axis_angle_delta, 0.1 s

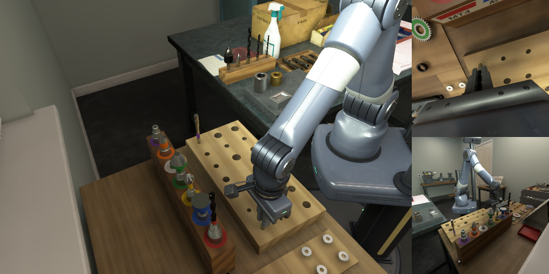R 342 326 875, 1 0 -100, 58 -81 1, 9. Base. Camera 387 722 1506, 15 -73 -67, -99 -15 -6

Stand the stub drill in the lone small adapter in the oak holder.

position: 0.0 0.0 0.9; rotation: 0.76 -0.65 0.02 0.1; gripper: 0.0
base: 0.0 0.0 0.0
